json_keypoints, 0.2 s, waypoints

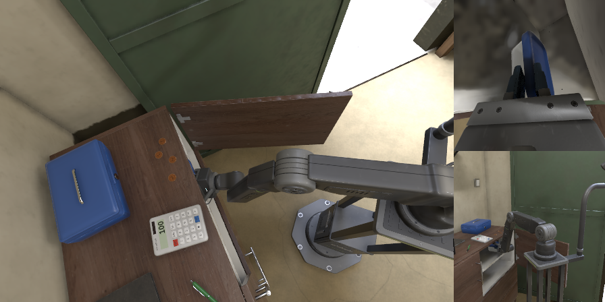R 631 119 72, 92 33 -22, 33 -33 88, 20. Camera 333 236 860, 24 -33 -91, -93 -35 -12
{"arm": {"points": [521.3, 78.8, 98.6, 624.7, 125.4, 54.7, 637.9, 112.2, 89.6]}}

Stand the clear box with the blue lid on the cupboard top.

{"arm": {"points": [513.1, 71.5, 104.2, 617.0, 117.8, 61.6, 629.3, 105.3, 94.5]}}
